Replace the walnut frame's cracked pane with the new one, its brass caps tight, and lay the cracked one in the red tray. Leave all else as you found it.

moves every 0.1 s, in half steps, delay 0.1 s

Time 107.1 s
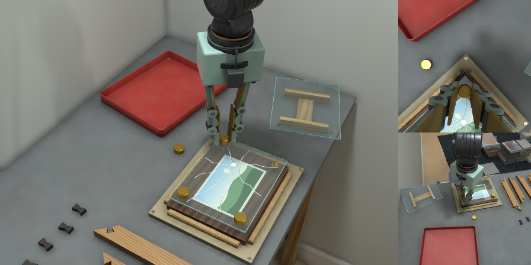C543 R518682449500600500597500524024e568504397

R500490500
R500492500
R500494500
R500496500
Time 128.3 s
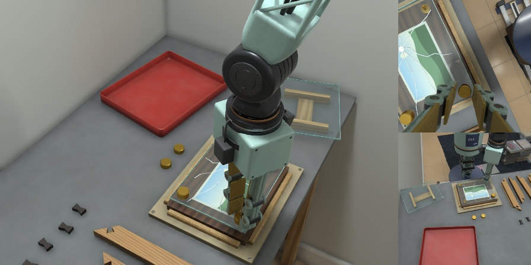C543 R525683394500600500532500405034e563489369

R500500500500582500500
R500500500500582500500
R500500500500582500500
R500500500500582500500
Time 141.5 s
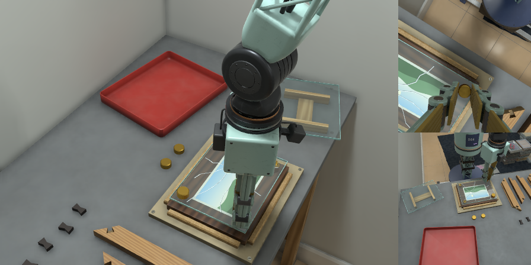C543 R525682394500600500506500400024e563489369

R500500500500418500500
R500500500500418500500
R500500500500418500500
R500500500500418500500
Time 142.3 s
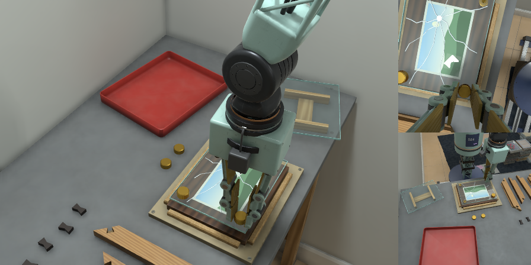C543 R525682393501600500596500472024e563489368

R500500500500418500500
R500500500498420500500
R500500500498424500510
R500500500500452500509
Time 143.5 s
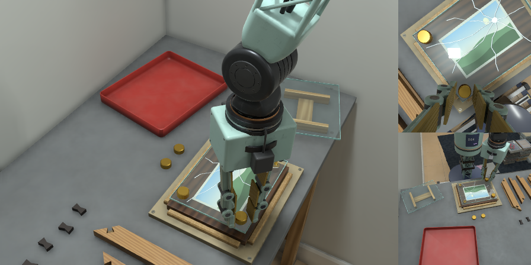C543 R525682393500600500599500514034e563489369

R500500500502582500500
R500500500502582500500
R500500500500582500500
R500500500500582500500
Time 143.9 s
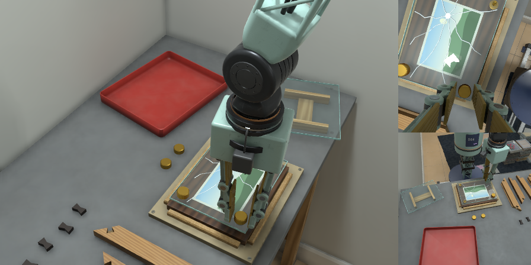C543 R525682393500600500589500454034e563489368

R500500500500582500500
R500500500500582500500
R500500502500582500500
R500500500500582500500
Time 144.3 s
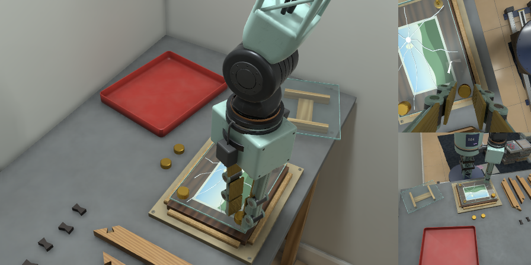C543 R525682394500600500546500411034e563489369

R500500500500582500500
R500500500500582500500
R500500500500582500500
R500500500500582500500
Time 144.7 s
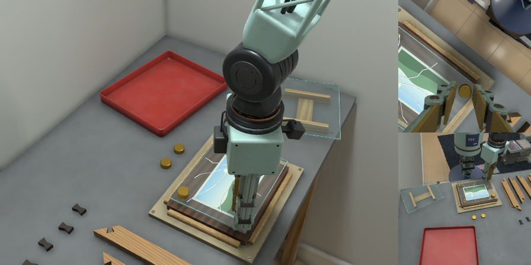C543 R525682394500600500486500401034e563489369

R500500500500580500500
R500500500500582500500
R500500500500582500500
R500500500500582500500
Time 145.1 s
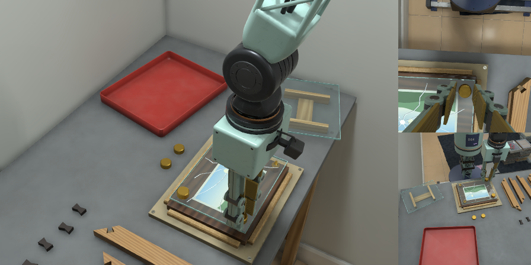C543 R525682394500600500432500427034e563489369

R500500500500582500500
R500500500500582500500
R500500500500582500500
R500500500500582500500
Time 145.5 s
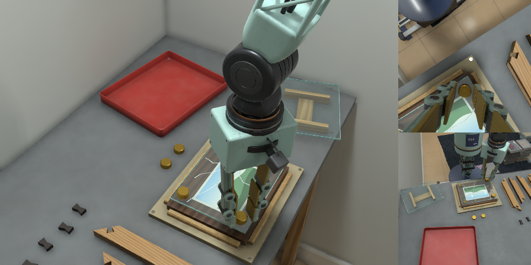C543 R525682394500600500404500473034e563489369

R500500500500582500500
R500500500500582500500
R500500500500582500500
R500500500500582500500
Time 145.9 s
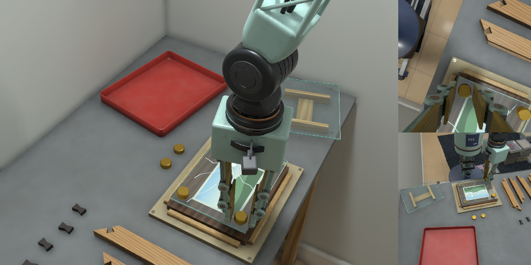C543 R525682394500600500409500540034e563489369

R500500500500580500500
R500500500500582500500
R500500498500582500500
R500500498500582500500
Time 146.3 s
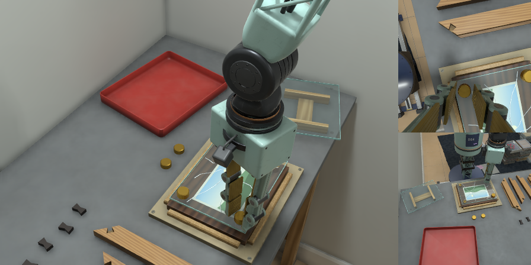C543 R525682394500600500442500581034e563489369

R500500500500582500500
R500500500500576500466
R500500500500548500500
hold
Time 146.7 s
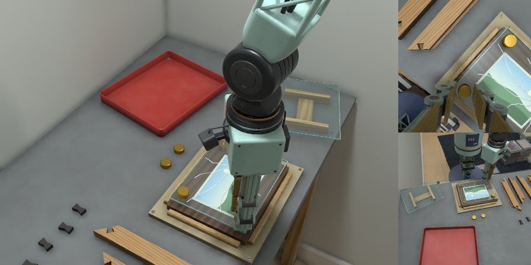C543 R525682393500600500503500600034e563489369

hold
hold
hold
hold
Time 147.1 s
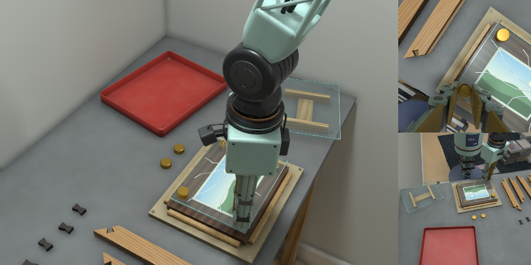C543 R525682393500600500506500600024e563489369

hold
R500500500500466500500
R500500500500432500500
R500500500500418500500
R500500500500418500500
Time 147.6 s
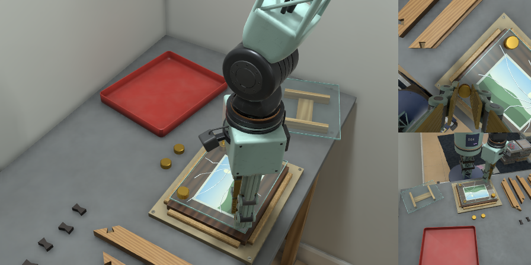C543 R525682393500600500473500596024e563489369

R500500500500418500500
R500500500500418500500
R500500500500418500500
R500500500500418500500
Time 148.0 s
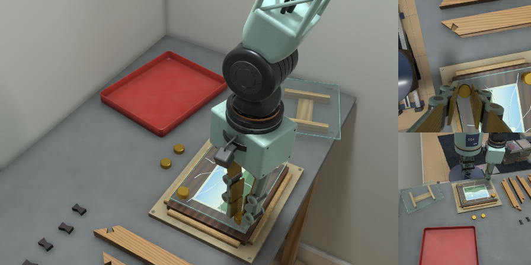C543 R525682394500600500428500569024e563489369

R500500500500418500500
R500500500500418500500
R500500500500418500500
R500500500500418500500
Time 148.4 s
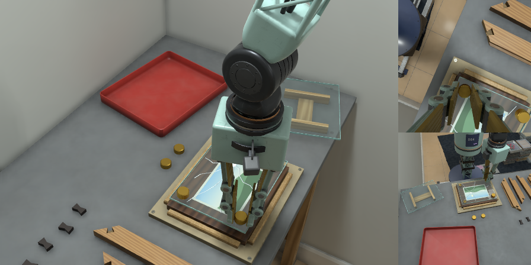C543 R525682394500600500401500514024e563489368

R500500500500418500500
R500500500500418500500
R500500500500418500500
R500500500500418500500
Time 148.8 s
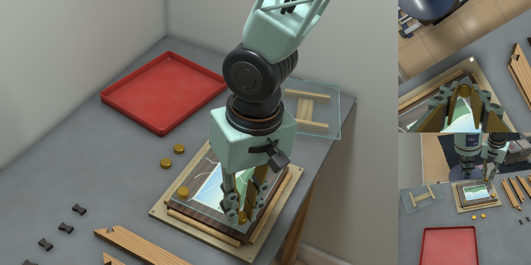C543 R525682394500600500411500455024e563489368

R500500500500418500500
R500500500500418500500
R500500500500418500500
R500500500498418500500
